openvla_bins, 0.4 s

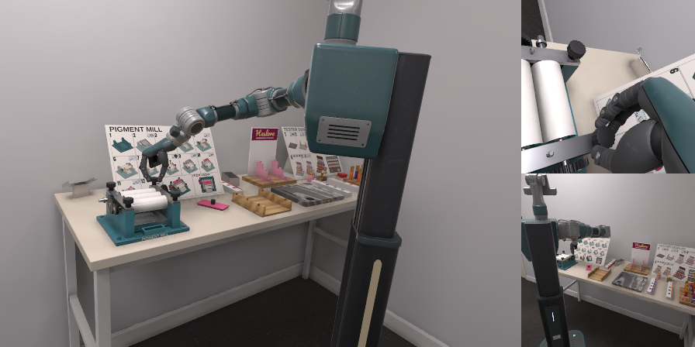R -348 14 1034, -11 97 22, -99 -11 0, 18, tips 15 29 124, 24 61 126, 7 63 126, -10 43 56, -22 42 51. Base. Camera 1213, 9 -97 -24

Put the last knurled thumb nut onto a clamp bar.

128 127 127 115 232 152 8 128 128 128 128 128 128 128 128 128 128 128 128 128 128 128 128 128 128
